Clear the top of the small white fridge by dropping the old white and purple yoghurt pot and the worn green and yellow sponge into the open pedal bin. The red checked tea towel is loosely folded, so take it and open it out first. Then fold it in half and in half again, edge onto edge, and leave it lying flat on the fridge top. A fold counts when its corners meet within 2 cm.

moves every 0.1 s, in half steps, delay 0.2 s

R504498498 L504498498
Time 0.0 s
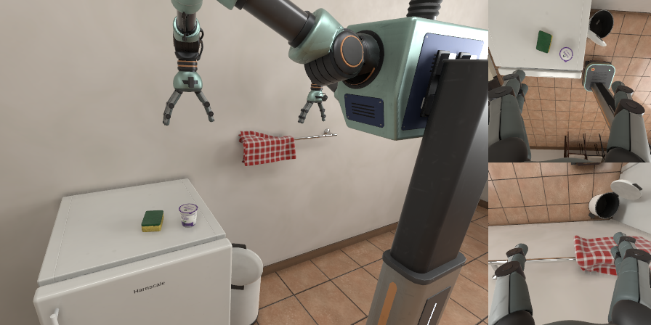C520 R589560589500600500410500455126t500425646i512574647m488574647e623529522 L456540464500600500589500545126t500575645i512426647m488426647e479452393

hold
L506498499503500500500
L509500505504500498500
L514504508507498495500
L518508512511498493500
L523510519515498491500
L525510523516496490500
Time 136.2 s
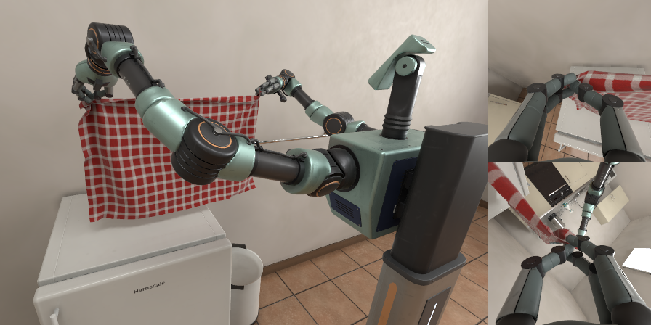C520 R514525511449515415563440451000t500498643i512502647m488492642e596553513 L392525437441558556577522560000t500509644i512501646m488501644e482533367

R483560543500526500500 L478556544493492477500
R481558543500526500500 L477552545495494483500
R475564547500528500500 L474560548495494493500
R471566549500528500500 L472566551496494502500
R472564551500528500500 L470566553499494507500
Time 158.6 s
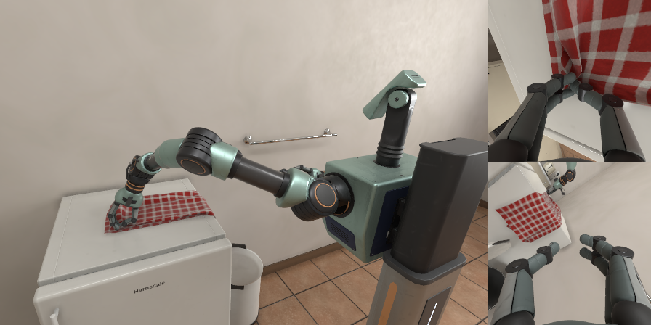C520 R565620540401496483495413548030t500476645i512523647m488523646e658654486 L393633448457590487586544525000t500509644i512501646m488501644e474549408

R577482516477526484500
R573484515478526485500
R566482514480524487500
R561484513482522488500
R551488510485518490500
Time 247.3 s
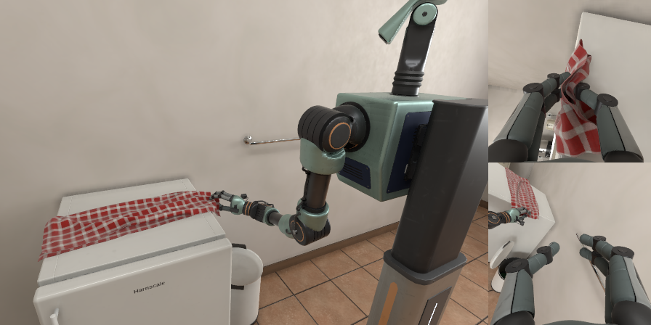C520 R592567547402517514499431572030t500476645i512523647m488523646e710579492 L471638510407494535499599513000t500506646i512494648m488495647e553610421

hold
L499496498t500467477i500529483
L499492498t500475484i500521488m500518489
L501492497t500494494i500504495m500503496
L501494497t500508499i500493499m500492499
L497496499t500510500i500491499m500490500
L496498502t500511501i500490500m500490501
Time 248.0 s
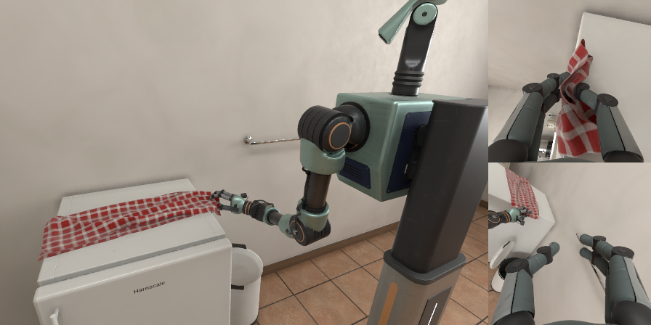C520 R592567547402517514499431572030t500476645i512523647m488523646e710579492 L471637510407494535499599513000t500507645i512494647m488494646e553610421

L494498506t500505501i500494501m500495501
L493498508t500501500i500498500m500499500
L491498509
L492498506i500501500
L495498503
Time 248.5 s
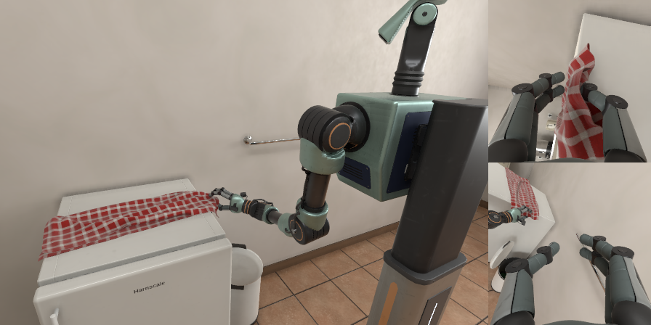C520 R592567547402517514499431572030t500476645i512523647m488523646e710579492 L470637512407494535499599513014t500516646i512485646m488485647e552610423

hold
hold
hold
L503496494
L507496487
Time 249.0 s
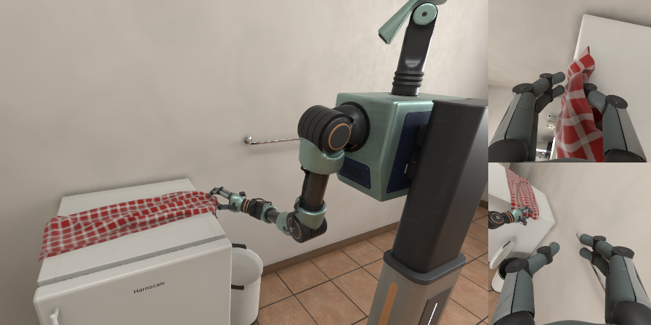C520 R592567547402517514499431572030t500476645i512523647m488523646e710579492 L469637513407494535499599513014t500516645i512485647m488485647e551610424

L509496484
L510496481
L512496480
L512498480
L509498484
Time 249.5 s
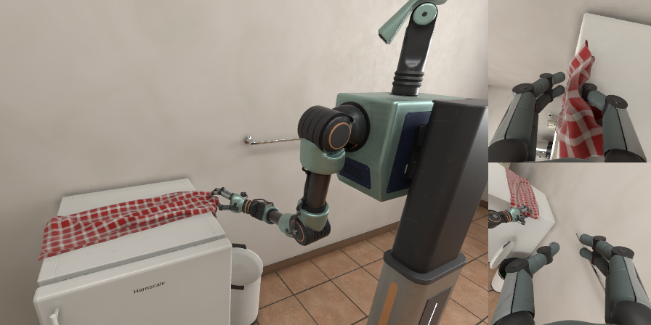C520 R592567547402517514499431572030t500476645i512523647m488523646e710579492 L471636510407495535499599513014t500516645i512485647m488485647e554610420

L507498487
L504498491
hold
hold
hold
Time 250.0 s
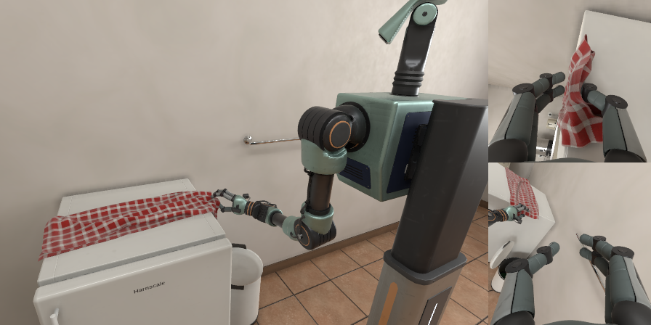C520 R592567547402517514499431572030t500476645i512523647m488523646e710579492 L473636507407494535499599513014t500516645i512485647m488485647e556611417

L500500500t500495500i500505500m500505500
L502502499
L502504499t500495500i500505500m500505500
L502504499t500495500i500505500m500505500
Lt500495500i500505500m500505500
L499500498t500495500i500505500m500505500
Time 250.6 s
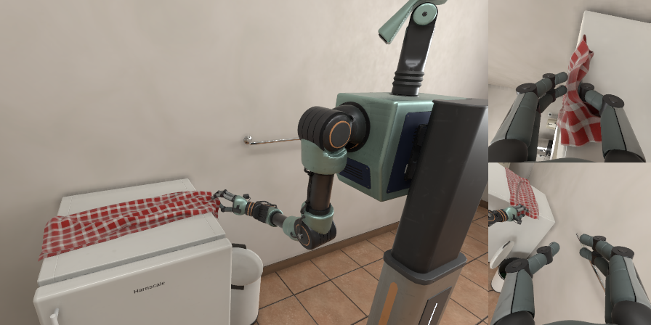C520 R592567547402517514499431572030t500476645i512523647m488523646e710579492 L473637507407494535499599513004t500511645i512490647m488490647e556610418

L499500498t500494500i500506500m500506500
Lt500498499i500507499m500507499
Li500508499m500508499
Lt500483492i500513494m500513494
Lt500470484i500521488m500521488
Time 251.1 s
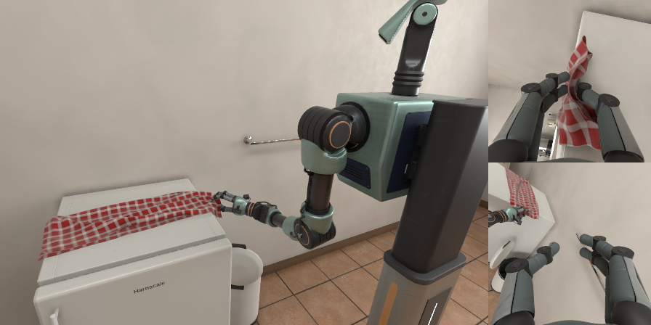C520 R592567547402517514499431572030t500476645i512523647m488523646e710579492 L473637507407494535499599513001t500511647i512493648m488493648e556610418

Lt500462475i500528482m500527482
Lm500528483
hold
hold
L496492497505506493500
L492486498512514484500
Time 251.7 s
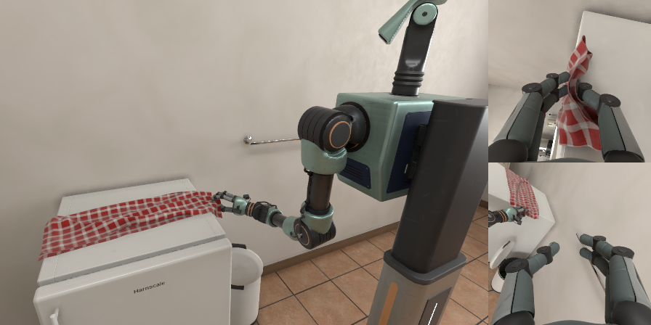C520 R592567547402517514499431572030t500476645i512523647m488523646e710579492 L473637507407494535499599513000t500510647i512493648m488494648e556610418

L487482498517518477500
L486480499518518474500
L487478500517514473500
L488478502518510470500
L486476503517504468500
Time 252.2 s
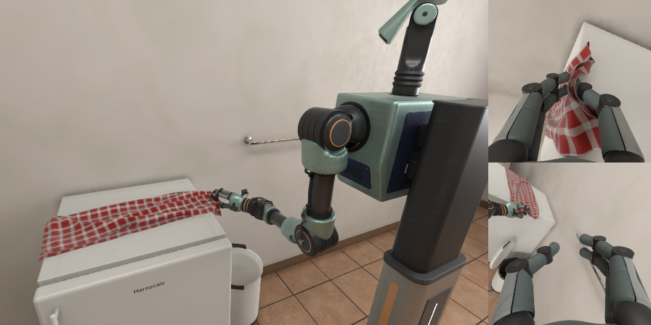C520 R592567547402517514498431572030t500476645i512523647m488523646e710579492 L471633508412507548521594525000t500510647i512493648m488494648e555611410

L487476500517500468500
L487472500516496466500
L488468499516496466500
L489456501516494466500
L490442498516494466500
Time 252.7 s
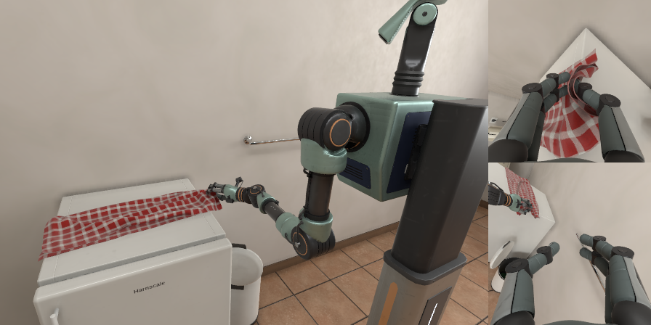C520 R592567547402517514499431572030t500476645i512523647m488523646e710579492 L467627509417524550546580539000t500510647i512493648m488494648e551612408

L492426498516498466500
L493416495517500468500
L494410494514498472500i500529483
L492408493514494475500
L489410492511494478500
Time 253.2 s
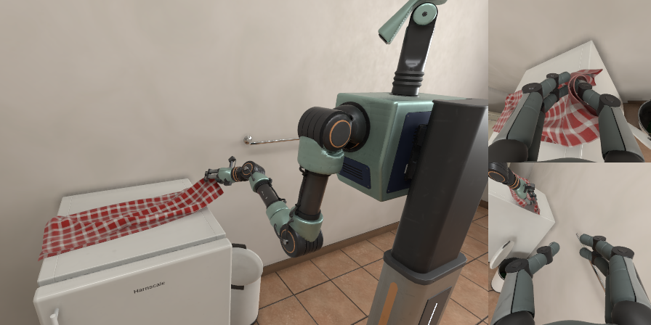C520 R592567547402517514498431572030t500476645i512523647m488523646e710579492 L465608508425540552565557550000t500510647i512493648m488494648e541611410

L488408491510494481500
L487410489509496484500
L484410488509496484500
L484410488509496484500
L487410489509494484500
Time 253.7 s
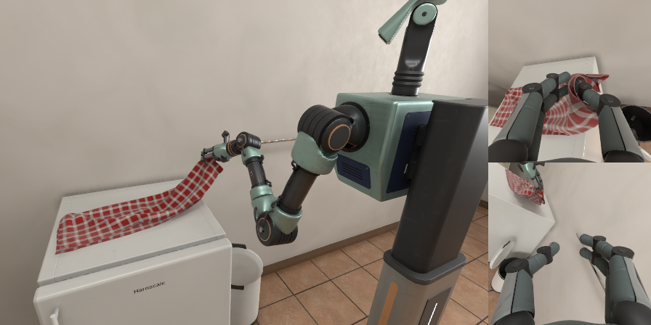C520 R592567547402517514499431572030t500476645i512523647m488523646e710579492 L463585506430547553571540558000t500510647i512493648m488494648e522607416

L488416491508494485500
L488422491509496486500
L491436491508498489500
L494452492505498493500
L497472495
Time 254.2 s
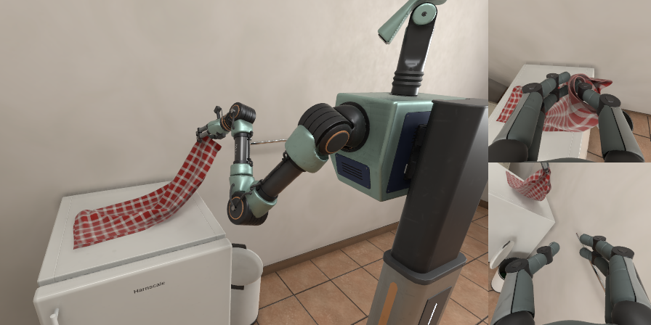C520 R592567547402517514498431572030t500476645i512523647m488523646e710579492 L459564504434552555573526563000t500510647i512493648m488494648e503595422

L500490496501500497500
L501498497
hold
hold
hold
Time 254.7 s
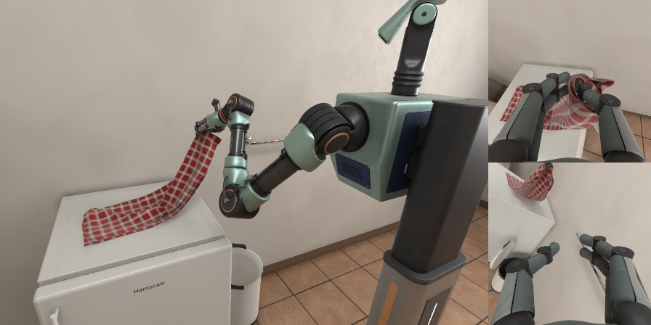C520 R592567547402517514498431572030t500476645i512523647m488523646e710579492 L459561504435553555574524563000t500510647i512493648m488494648e500593423

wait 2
R501494497 L501494497
R501482497e497486499 L501482497e504486503
R501464497e497468499 L501464497e504468503
R503452496e498456501 L501450497e502456504
R503444496e500452504 L501442497e498452510
R501446497e500456504 L501446497e499454507
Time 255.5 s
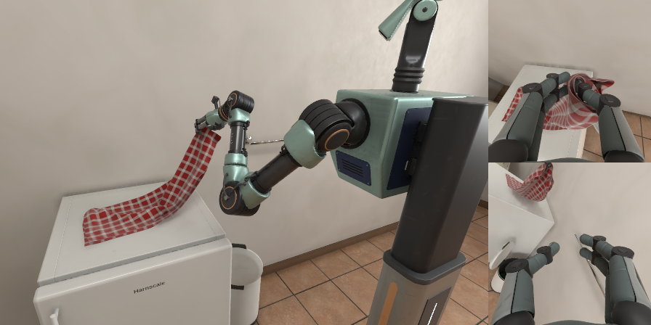C520 R592562547402517514498431572030t500476645i512523647m488523646e710573492 L459556504435553555573524563000t500510647i512493648m488494648e500587424

R501456497e496462500 L499458498e502460504
R501458497e497464499 L499460498e503460501
R501460497e496464497 L501460497e504460498
R501470497e494470492 L503468496e507466492
R503486496
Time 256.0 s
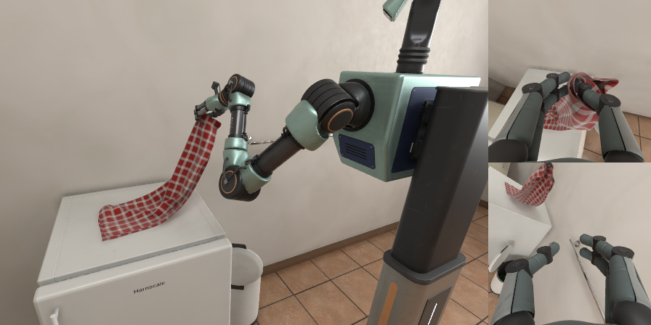C520 R592549547402517514498431572030t500476645i512523647m488523646e710561493 L459544504435553555573524563000t500510647i512493648m488494648e499575425

hold
L499500498
R500496500
hold
hold
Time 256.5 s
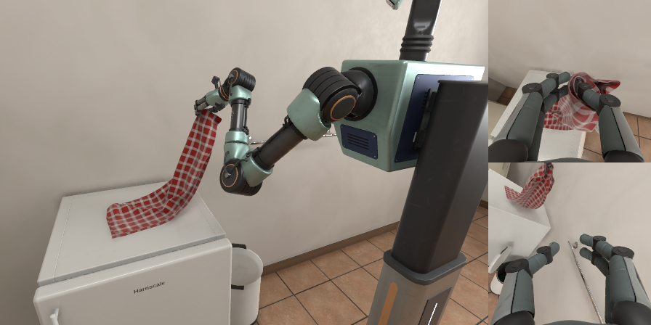C520 R592547547402517514498431572030t500476645i512523647m488523646e710559492 L459541504435553555574524563000t500510647i512493648m488494648e500573423

hold
hold
hold
hold
hold
